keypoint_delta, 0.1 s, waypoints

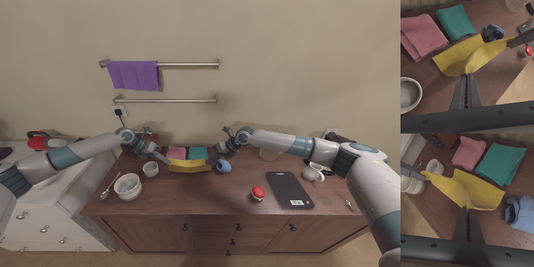R 46 551 506, -58 80 13, 77 49 42, 3. L -179 551 506, 58 80 13, 77 -49 -41, 3. Base. Head 0 35. Camera 801, 0 58 82, 100 0 0

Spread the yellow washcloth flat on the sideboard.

R501526473497498490504503492 L501526473503498490496503492 B500500500 E499500
